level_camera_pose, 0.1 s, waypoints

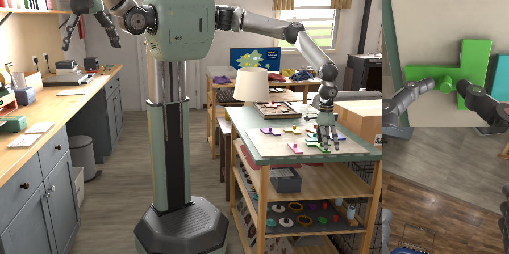R -299 71 974, 0 100 0, 86 0 50, 126, tips 0 -75 145, 23 74 147, 0 74 147, -23 74 147. L 578 545 1321, 1 100 0, 0 0 100, 25, tips 0 22 145, 23 -103 129, 0 -20 146, -23 -102 129. Base. Camera 1365, -1 33 94, 100 2 0
R425518494500600500586500550126t500500500i500500500m500500500r500500500 L645636580501600500500500600025t500500500i500500500m500500500r500500500 B500500500

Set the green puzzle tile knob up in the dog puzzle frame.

R425518493 L645637580500600500500500600011t500492500i500501501m500508500
